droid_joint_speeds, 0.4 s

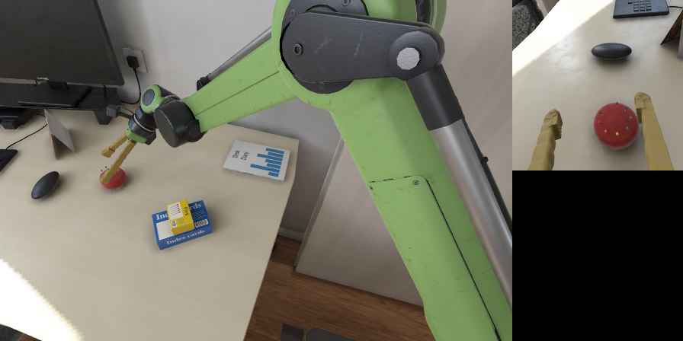R joints -60 48 129 44 72 107, 350 872 832, -44 60 -67, 81 59 -1, 96. Torso joints 141. Camera -33 339 1373, 68 16 -72, 29 -96 5

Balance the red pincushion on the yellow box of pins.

[-0.01, 0.07, -0.04, 0.00, 0.00, 0.01, 0.00, 0.000]
